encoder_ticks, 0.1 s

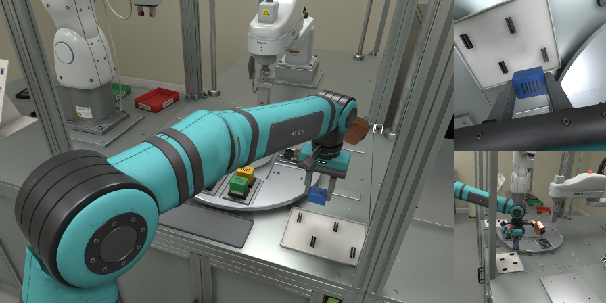R joints 44 18 84 0 78 -19, 616 -536 100, -1 0 -100, 43 90 -1, 43. Base. Camera -47 -308 647, 84 0 -54, 0 -100 0
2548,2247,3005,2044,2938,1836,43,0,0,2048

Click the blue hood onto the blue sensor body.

2477,2210,3046,2048,2931,1896,32,0,0,2048
